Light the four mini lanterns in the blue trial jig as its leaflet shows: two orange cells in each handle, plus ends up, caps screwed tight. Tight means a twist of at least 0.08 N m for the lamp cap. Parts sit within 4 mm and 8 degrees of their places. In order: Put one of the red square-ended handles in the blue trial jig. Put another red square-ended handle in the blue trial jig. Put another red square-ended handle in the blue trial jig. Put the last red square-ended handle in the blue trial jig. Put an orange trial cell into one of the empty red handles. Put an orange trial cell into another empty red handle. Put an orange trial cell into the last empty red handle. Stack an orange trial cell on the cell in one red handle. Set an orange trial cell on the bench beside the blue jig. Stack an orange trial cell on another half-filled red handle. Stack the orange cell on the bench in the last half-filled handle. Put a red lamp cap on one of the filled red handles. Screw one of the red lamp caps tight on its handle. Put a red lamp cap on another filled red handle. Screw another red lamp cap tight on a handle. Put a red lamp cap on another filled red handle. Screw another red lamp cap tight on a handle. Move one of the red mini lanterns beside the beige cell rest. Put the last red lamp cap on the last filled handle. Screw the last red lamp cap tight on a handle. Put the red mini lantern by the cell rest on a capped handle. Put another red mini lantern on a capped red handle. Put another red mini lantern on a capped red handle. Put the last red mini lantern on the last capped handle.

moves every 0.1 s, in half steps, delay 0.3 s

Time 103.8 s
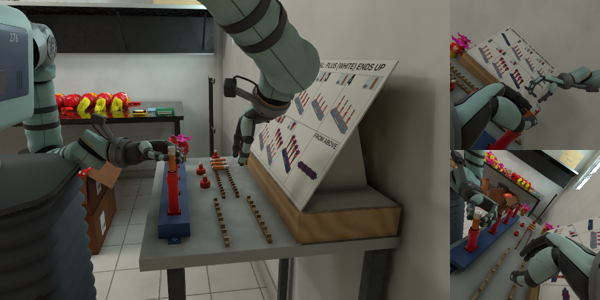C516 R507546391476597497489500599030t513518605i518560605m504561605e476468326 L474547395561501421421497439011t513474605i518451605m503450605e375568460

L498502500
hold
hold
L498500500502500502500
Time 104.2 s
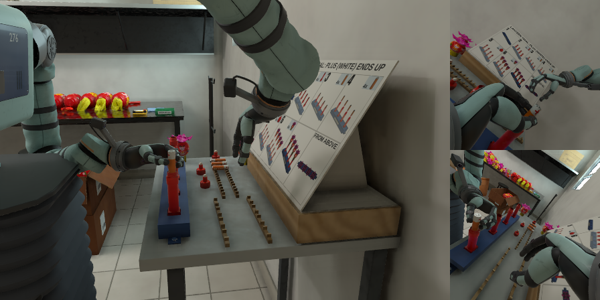C516 R507546391476597497489500599030t513518605i518560605m504561605e476468326 L474549395561501421421497439011t513474605i518451605m503450605e374568460

L496504500t500496499i500503499
L496502502t500499500i500501500m500501500
L496496504t500501500i500499500m500499500
L493488507t500501500i500499500m500498500
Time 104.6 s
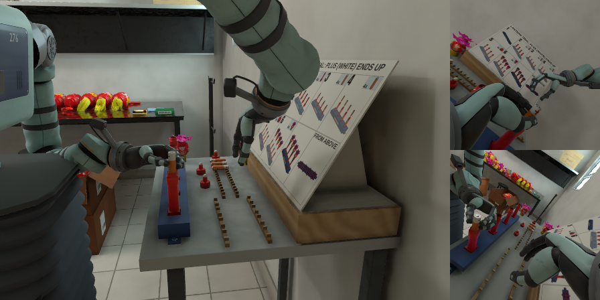C516 R507546391476597497489500599030t513518605i518560605m504561605e476468326 L474550395561502421421497439011t513474605i518451605m503450605e374568460

L491482511502502498500t500502500i500498500m500497500
L498478518517512493500t500502500i500497500m500497500e539490562
L510476523533522489500t500504500i500496500m500496500e579476603
L522472528548534482500t500502500i500495500e616446637
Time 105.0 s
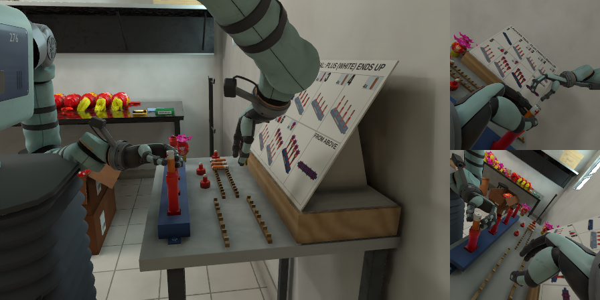C516 R507546391476597497489500599030t513518605i518560605m504561605e476468326 L473549396561502421421497439014t513475605i518450606m503448605e373568461

L531472535558542477500e637406657
L534478547563546473500e629366654
L531486559561548471500e602338636
L530498571559550473500e571332605
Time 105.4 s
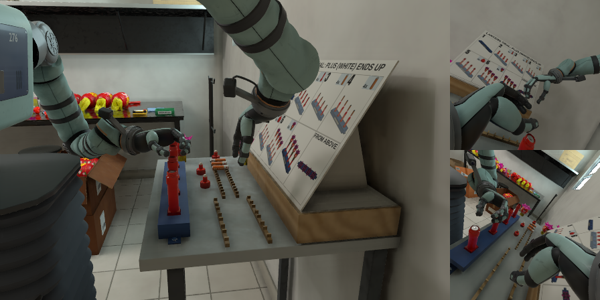C516 R507546391476597497489500599030t513518605i518560605m504561605e476468326 L476545401545521413411521459021t513478605i518445606m503444605e389561482

L529508581554548477500e546344574
L526514589550546478500
L526522595548546480500
L526526597548546482500
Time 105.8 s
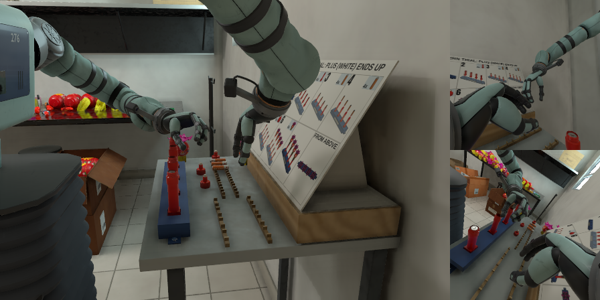C516 R507546392476597497489500599030t513518605i518560605m504561605e476468326 L483545417520557420414549514022t513478605i518443606m503444605e412522514

L524528594548548484500
L524528594549548486500
L524530594551548486500
L522534592553550487500
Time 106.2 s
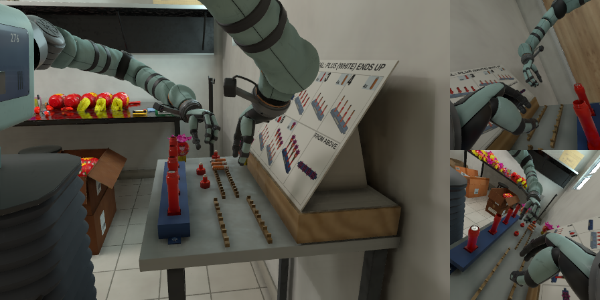C516 R507546392476597497489500599030t513518605i518560605m504561605e476468326 L487551436507578438431549554022t513478605i518443606m503444605e415506518

L522536588555548491500
L521542582553544493500
L516548568549538494500
L510544543534524497500
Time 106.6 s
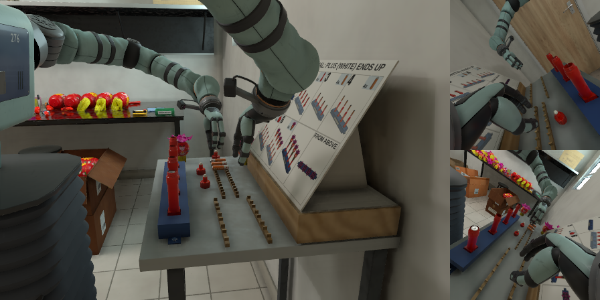C516 R507546392476597497489500599030t513518605i518560605m504561605e476468326 L493559459499596471463527589022t513478605i518443606m503444605e422497516

L502534520518510498500
L497520506
hold
hold
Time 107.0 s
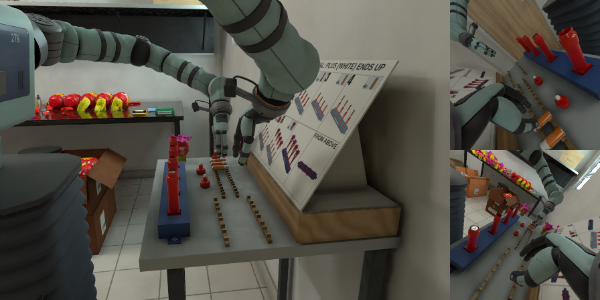C516 R507546392476597497489500599030t513518605i518560605m504561605e476468326 L496569472499600499485501599022t513478605i518443606m503444605e430495511

hold
hold
hold
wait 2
L498512496
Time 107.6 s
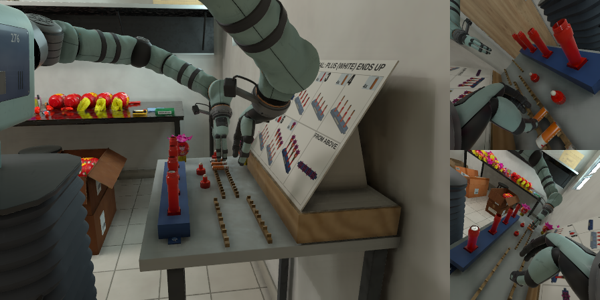C516 R507546392476597497489500599030t513518605i518560605m504561605e476468326 L496571473500600501485499599022t513478605i518443606m503444605e431496510

L499526494498502500500
L498528496
L498524498t500495500i500504500m500503500
L496518498t500493500i500506500m500505500
L496508498i500507500
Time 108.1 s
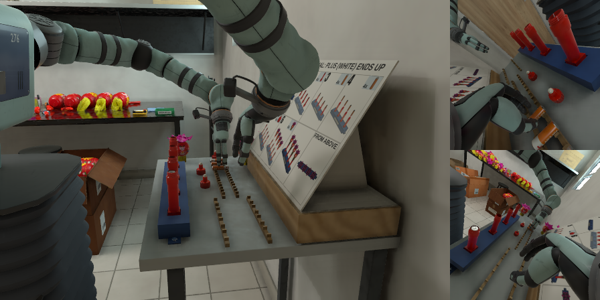C516 R507546392476597497489500599030t513518605i518560605m504561605e476468326 L496576472500600500486500599022t513478605i518443606m503444605e432499509

L498502498t500494500i500507500m500505500
Lt500499499i500502499m500505500
Lt500496499i500504499m501501500
Lt500494498i499504498m501500499
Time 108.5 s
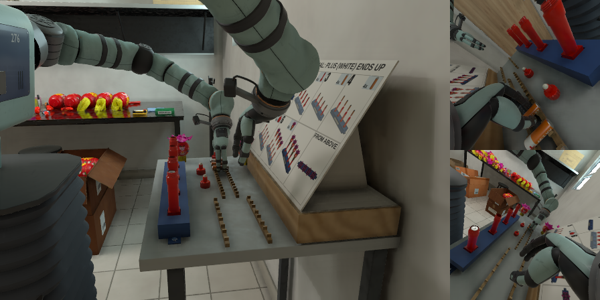C516 R507546392476597497489500599030t513518605i518560605m504561605e476468326 L496579472500600500486500599012t513473605i518449606m503448605e432501509

hold
hold
L496482498i500503499
L496468496500498498500
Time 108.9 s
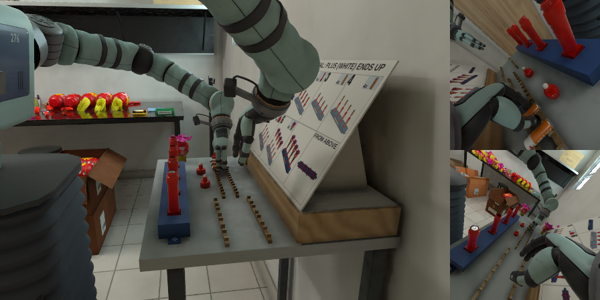C516 R507546392476597497489500599030t513518605i518560605m504561605e476468326 L496579472500600500486500599011t513473605i518450606m504449605e432501508

L491460489495498488500
L484454476488498473500
L475452464482498456500
L466452451477500444500
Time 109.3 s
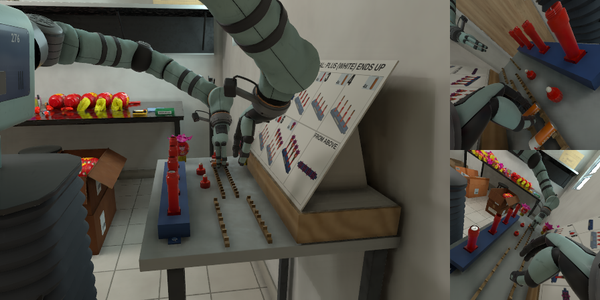C516 R507546392476597497489500599030t513518605i518560605m504561605e476468326 L496575472502600500485501599011t512472605i518450606m504448605e432499510

L459452440478506436500
L454454432480512434500
L450456425484516434500
L449456421488518435500
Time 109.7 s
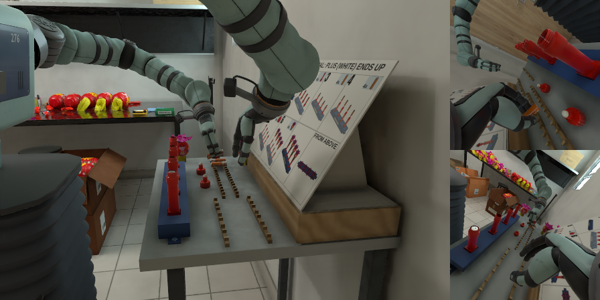C516 R507546392476597497489500599030t513518605i518560605m504561605e476468326 L491565462537592486489519598011t512472605i518450606m504448605e417497519

L449458417492518433500t502495499m500502499
L451460415496516431500
L455462416500516430500
L459464416504514428500
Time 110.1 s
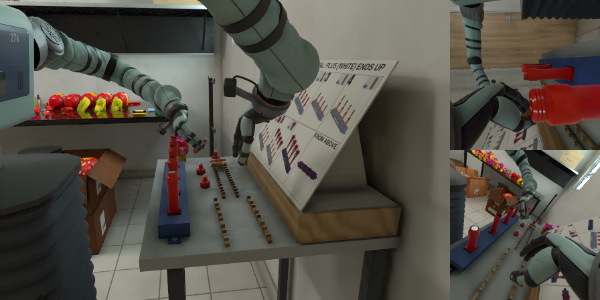C516 R507546392476597497489500599030t513518605i518560605m504561605e476468326 L481553443577557470516527595011t513472605i518450606m504448605e399512522

L463470418506508434500
L469480425505506444500
L479500446505504466500
L489516471501502488500
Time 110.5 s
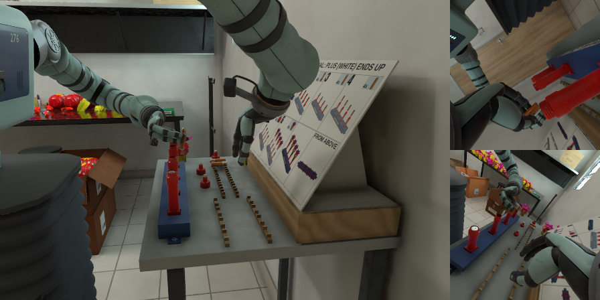C516 R507546392476597497489500599030t513518605i518560605m504561605e476468326 L473545427591518463535512593011t514472605i518450606m504449605e392527517

L495512488
L496502496500500500500
hold
hold
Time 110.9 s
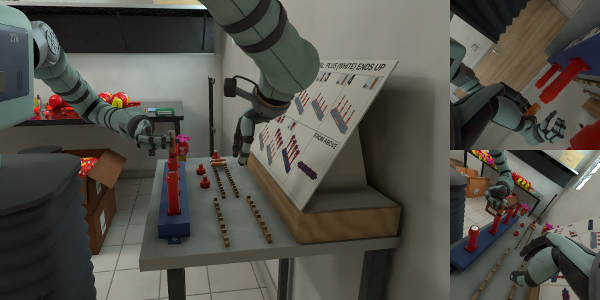C516 R507546392476597497489500599030t513518605i518560605m504561605e476468326 L470546417592499462538503592011t514472605i518449606m504449605e389541509

L498498500504500504500
L498498502505500509500
L500498502505500508500
L500500502
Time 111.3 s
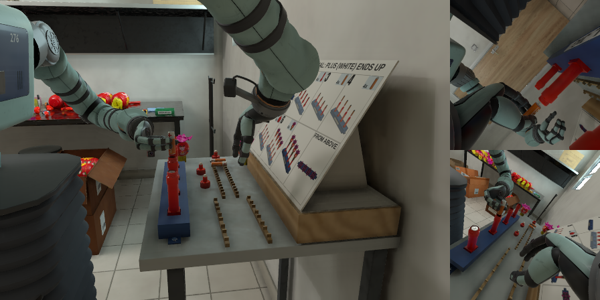C516 R507546392476597497489500599030t513518605i518560605m504561605e476468326 L470546417592500462538502592011t514472605i518449606m504449605e389541509

L498502502502502502500
L498506500
L498508498
L498508498
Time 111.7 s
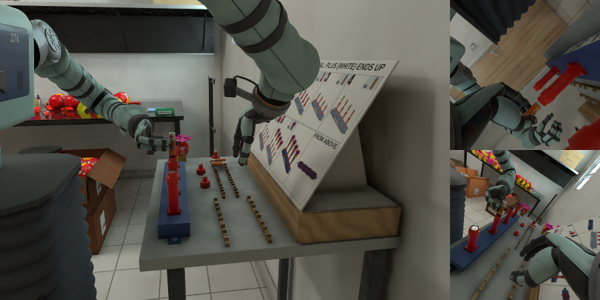C516 R507546392476597497489500599030t513518605i518560605m504561605e476468326 L470547417592505462538501592011t514472605i518450606m504449605e394534513

L498506498
L498504500
L498502500
L498500498500498500500
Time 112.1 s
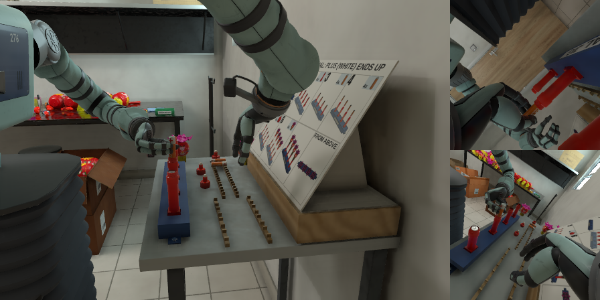C516 R507546392476597497489500599030t513518605i518560605m504561605e476468326 L470549417592506461539501592011t514472605i518449606m504449605e393536512

hold
hold
L498500500500500498500
L498504500500500496500t500496499i500503499m500501500
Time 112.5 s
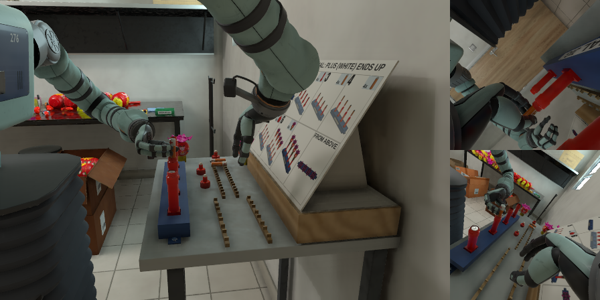C516 R507546392476597497489500599030t513518605i518560605m504561605e476468326 L470550417592506462538501593011t514472605i518450606m504449605e392538511

L496502498t500499500i500501500m500501500
L494496499t500501500i500499500m500499500
L490488501t500501500i500499500m500498500
L487482507t500502500i500498500m500497500
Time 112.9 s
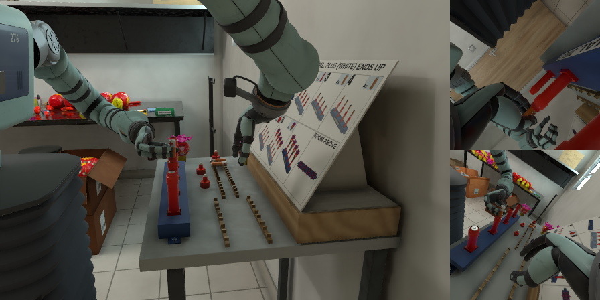C516 R507546392476597497489500599030t513518605i518560605m504561605e476468326 L470551417592504462538500593011t514473605i518449606m504449605e390540510

L498484522501500510500t500503500i500497500m500497500
L510488541500500524500t500505500i500495500m500496500
L529496563500498542500m500498500
L543502580501496556500t500502499i500499499
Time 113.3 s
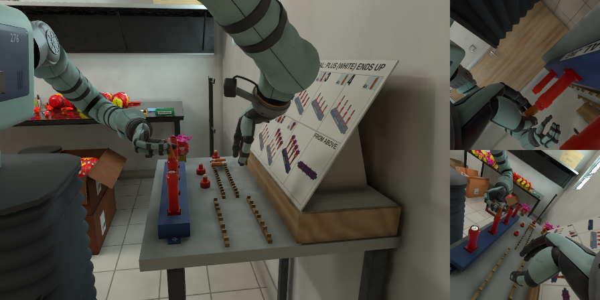C516 R507546392476597497489500599030t513518605i518560605m504561605e476468326 L468549419592506462538501593015t513474605i518448606m504446605e389538511

L550508593502490562500t499499499
L552512595502486562500e534412521
L552516595504486563500e537426509
L550518595509484561500e544436502
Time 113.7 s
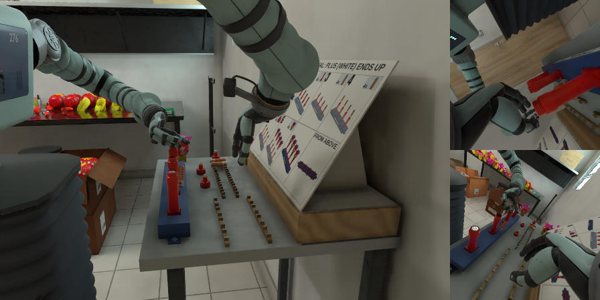C516 R507546392476597497489500599030t513518605i518560605m504561605e476468326 L475550434585538464533514593023t514478605i518443605m504444605e395521520

L546520590513482561500
L545522586514482564500
L541522580516480564500
L536524571520482564500
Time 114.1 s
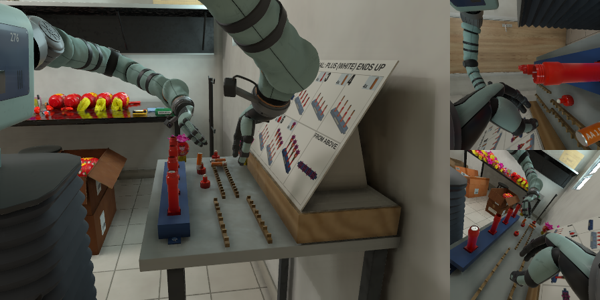C516 R507546392476597497489500599030t513518605i518560605m504561605e476468326 L486556456562575475513521597021t513478604i518443605m504444605e403503523

L529530561521484560500
L522536546520488550500
L512536527515494531500
L503530510509498515500
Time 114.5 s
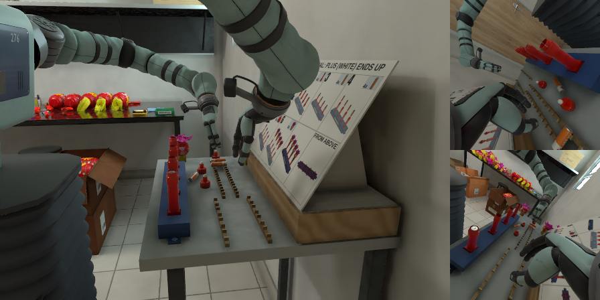C516 R507546392476597497489500599030t513518605i518560605m504561605e476468326 L493563475521597491491511599021t513478604i518443605m504444605e417496519

L498518500
L496504496502500500500
L496498496502500500500
L498498498
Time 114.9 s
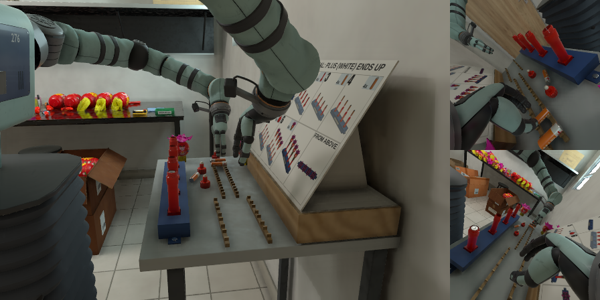C516 R507546392476597497489500599030t513518605i518560605m504561605e476468326 L495570481500600499485501599021t513478604i518443605m504444605e427498513

hold
L498500498
L498510498
L496522498
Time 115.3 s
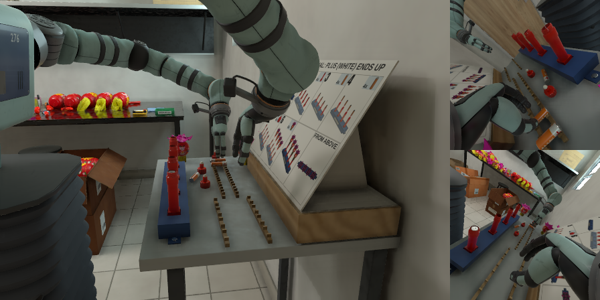C516 R507546392476597497489500599030t513518605i518560605m504561605e476468326 L495571481499600500485500599021t513478604i518443605m504444605e428498512

L496528498
L498526498t500498500i500502500m500502500
L498518498t500496500i500504500m500504500
L496510498m500504500
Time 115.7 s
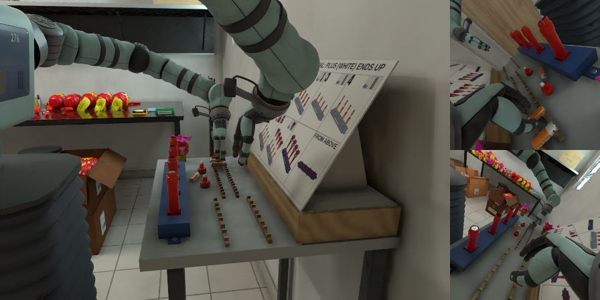C516 R507546392476597497489500599030t513518605i518560605m504561605e476468326 L495575481500600500485500599021t513478604i518443605m504444605e428500512

L496502496500500498500t499496500i500504500m500505500
Lt499497500i500504500m500505500
Lt500497500i500504500m500505500
Lt500501500i500505500m499500500
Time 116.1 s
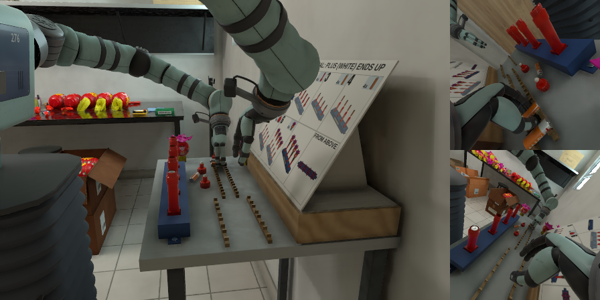C516 R507546392476597497489500599030t513518605i518560605m504561605e476468326 L495579481500600500485500599015t513474604i518447605m504447605e429503511

Lt500498499i500501499m500501499
Lt500495499i499501499m500502499
L498494500
L498482500
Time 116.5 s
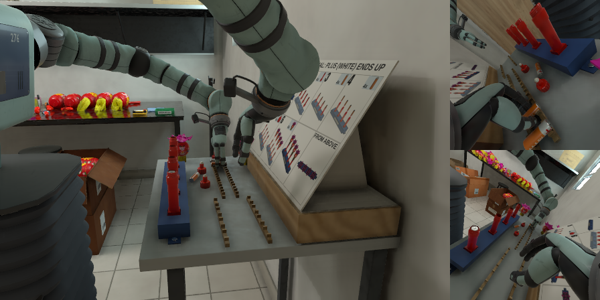C516 R507546392476597497489500599030t513518605i518560605m504561605e476468326 L495579481500600500485500599012t513474605i518450606m503449606e429503511

L498470498500500498500i500502500m500503499
L491460493495504488500
L481454486488508473500i500503499
L472450477484514454500
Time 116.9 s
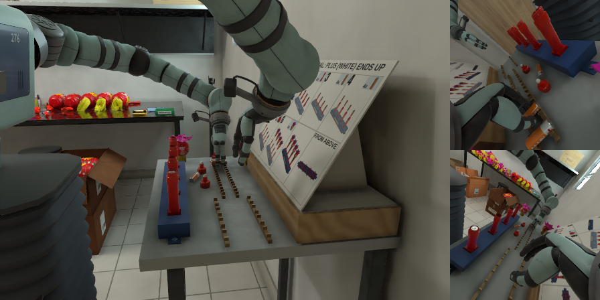C516 R507546392476597497489500599030t513518605i518560605m504561605e476468326 L495577481501600500485500599011t513473605i517449605m504450606e429502511

L462450471481518442500
L455450460482518436500
L454450450484518434500
L451450441486518434500
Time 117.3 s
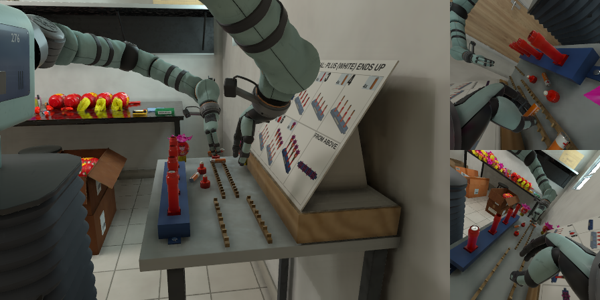C516 R507546392476597497489500599030t513518605i518560605m504561605e476468326 L491567477526596490495511599011t513473605i517450605m503450606e418499518

L450454433488518437500
L450456429492514437500
L450458431494512435500
L450460433492510433500
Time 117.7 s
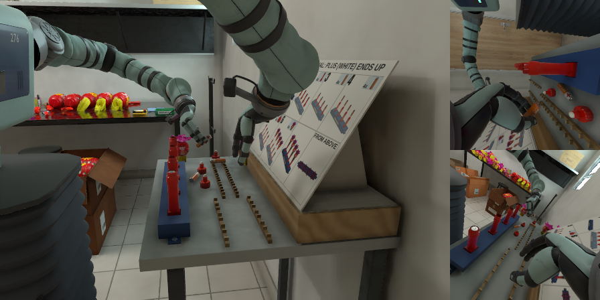C516 R507546392476597497489500599030t513518605i518560605m504561605e476468326 L481555463570567474519519596011t513473605i517450605m503450606e396501525

L452464435492506433500
L455476442494502437500
L462488452493500445500
L477504468495498463500
